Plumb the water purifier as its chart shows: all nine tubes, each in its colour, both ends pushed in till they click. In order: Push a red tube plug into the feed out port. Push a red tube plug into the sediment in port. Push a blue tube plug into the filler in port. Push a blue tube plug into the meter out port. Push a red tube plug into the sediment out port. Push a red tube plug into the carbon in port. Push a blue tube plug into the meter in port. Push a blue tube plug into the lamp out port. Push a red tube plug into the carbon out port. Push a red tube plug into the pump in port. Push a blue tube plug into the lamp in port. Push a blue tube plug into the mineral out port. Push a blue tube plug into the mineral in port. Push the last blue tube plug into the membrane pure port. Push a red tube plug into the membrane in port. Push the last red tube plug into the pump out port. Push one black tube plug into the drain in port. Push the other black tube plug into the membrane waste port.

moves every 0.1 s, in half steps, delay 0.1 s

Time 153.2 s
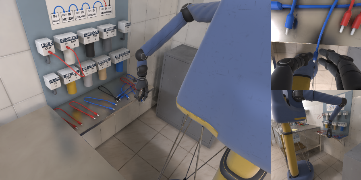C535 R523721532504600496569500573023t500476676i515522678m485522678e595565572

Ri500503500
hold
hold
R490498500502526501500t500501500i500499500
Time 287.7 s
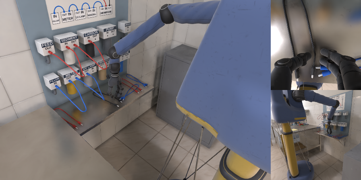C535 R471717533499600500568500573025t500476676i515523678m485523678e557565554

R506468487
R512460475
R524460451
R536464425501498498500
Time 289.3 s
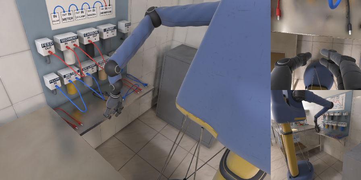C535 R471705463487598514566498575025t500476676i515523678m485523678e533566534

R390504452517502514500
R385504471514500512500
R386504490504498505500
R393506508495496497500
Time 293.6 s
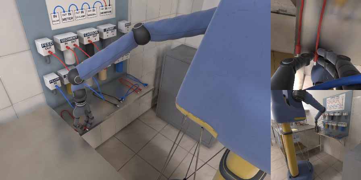C535 R433717450499600500562500579007t500485677i515513678m485515679e515582503

R559500480
R547498488
R530500491
R515508496496500495500
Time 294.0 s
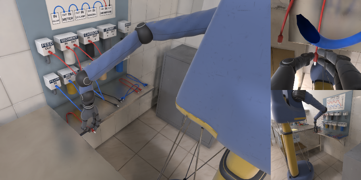C535 R443718447499600500561500579007t500485677i515513678m485515679e518583508

R506514499494500491500
R500512500496500492500t500502499i500499499m500498499
R500508500496500495500t500495499i500507500m500504499
R501504498t500486501i500514501m500511500
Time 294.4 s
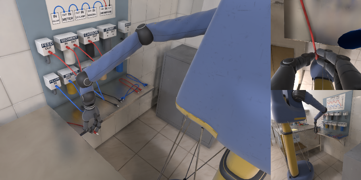C535 R444720447503600497561500579001t500488676i515510677m485513678e519585507

hold
Rm500507500
Ri500503500
Rt500499500
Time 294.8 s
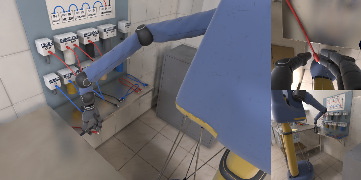C535 R445721447504600496562500579026t500475677i515523678m485523678e519585506

hold
hold
hold
hold
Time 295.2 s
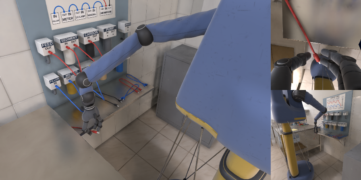C535 R444721447504600496562500579028t500474677i515524678m485525678e519585506

hold
hold
hold
hold
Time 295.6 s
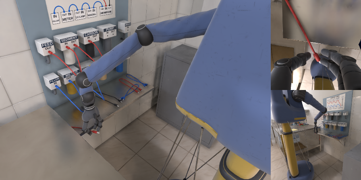C535 R444721447504600496562500579028t500474677i515524678m485525678e519585506

hold
hold
hold
hold
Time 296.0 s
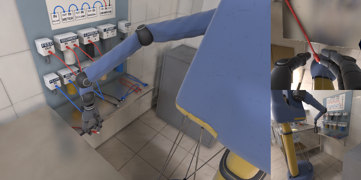C535 R444721447504600496562500579028t500474677i515524678m485525678e519585506

hold
hold
hold
hold
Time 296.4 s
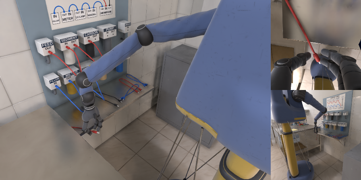C535 R444721447504600496562500579028t500474677i515524678m485525678e519585506

hold
hold
hold
hold
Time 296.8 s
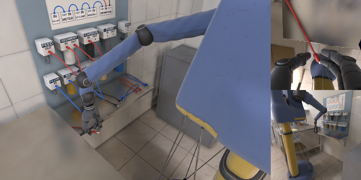C535 R444721447504600496562500579028t500474677i515524678m485525678e519585506

hold
hold
hold
hold
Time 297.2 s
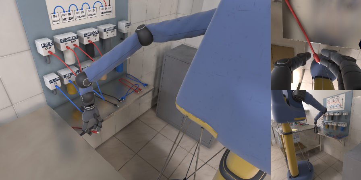C535 R444721447504600496562500579028t500474677i515524678m485525678e519585506

hold
hold
hold
hold
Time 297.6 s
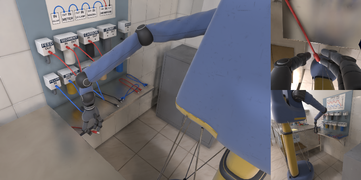C535 R444721447504600496562500579028t500474677i515524678m485525678e519585506

hold
hold
hold
R502500497501486498500t500502500i500498500m500498500
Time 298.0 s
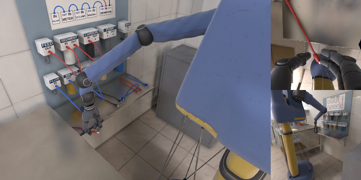C535 R444721447504600496562500579028t500474677i515524678m485525678e519585506

R505504496501472498500t500503499i500498499m500499500
R505506496500466500500t500503500i500496500m500498500
R504504498500466500500t500505500i500495500m500496500
R502500497500466500500
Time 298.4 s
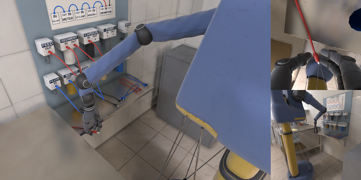C535 R445722446505600497546500589023t500477676i515522678m485523678e517583504

R501498496500464500500t500505500i500495500m500496500
R501498498500464500500t500505500i500495500m500496500e493502488
R501498498500468500500t500505500i500495500m500496500e502514494
R503498499500480500500t500505500i500495500m500496500
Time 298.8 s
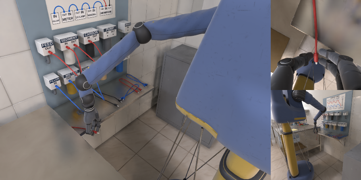C535 R445722446506600499521500598012t500483677i515516678m485519678e516582503

Rt500499500i500495500m500501500
Rt500503499i500498499m500498499
Rt500508497i500494498m500494498
Rt500513495i500492496m500491497
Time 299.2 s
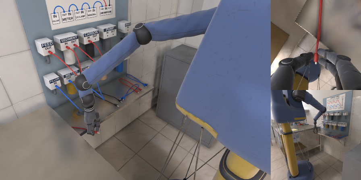C535 R445722446506600499515500599011t500483677i515513679m485519678e516582503

Rm500491497
hold
hold
hold
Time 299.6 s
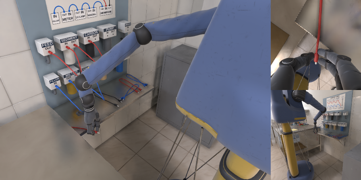C535 R445722446506600499516500599008t500485676i515513678m485517678e516582503

hold
hold
hold
hold
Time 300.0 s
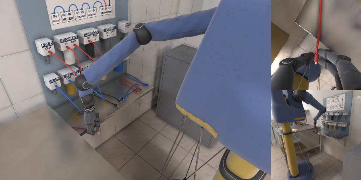C535 R445722446506600499516500599008t500485676i515513678m485517678e516582503

hold
hold
hold
hold
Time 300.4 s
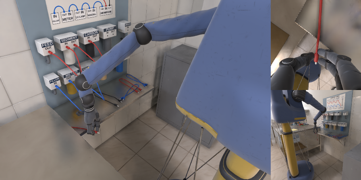C535 R445722446506600499516500599008t500485676i515513678m485517678e516582503

hold
hold
hold
hold
R508490491500508500500
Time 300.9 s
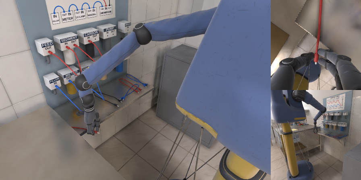C535 R445722446506600499516500599008t500485676i515513678m485517678e516582503

R518480481500518500500t500515494i500489496m500488496
R535462466499534502500t500515493i500488495
R550448454499550504500t500515493
R564436442499562504500t500515493
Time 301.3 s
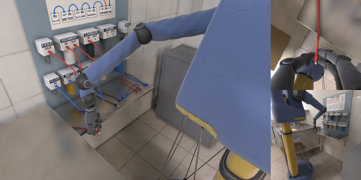C535 R449718442506600498528500596007t500486676i515514678m485517678e518583506

R572430436498568503500
R572428440496572502500
R571428452496574502500
R568430481499572502500
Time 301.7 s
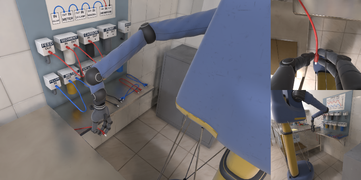C535 R463704430500600495570503572007t500486676i515514678m485517678e525585516

R564432509498570499500e530480549
R562430540499572497500e531452565
R563428564501576496500e543450575
R563426581499578494500
